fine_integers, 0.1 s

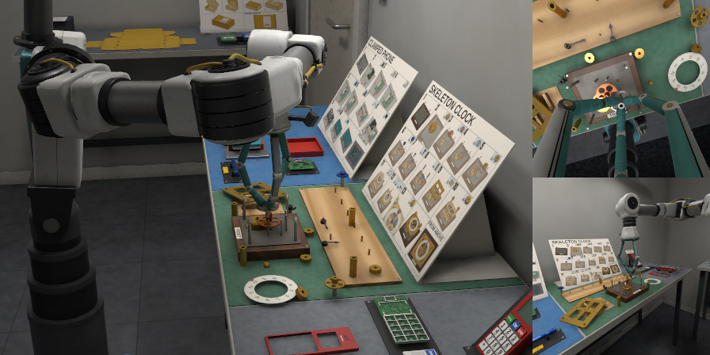R 423 -158 104, -2 -2 -100, -79 -61 3, 7, tips 0 -10 199, 8 5 200, -9 5 199. Camera 178 -1413 683, 17 91 -38, 98 -19 -1
42261,-15769,10382,27994,-13669,-128,749,0,-1028,19890,820,525,19964,-928,474,19947

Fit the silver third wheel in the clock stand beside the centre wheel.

42403,-15826,10069,27942,-13636,-412,0,0,-569,19704,55,168,19667,-138,113,19655
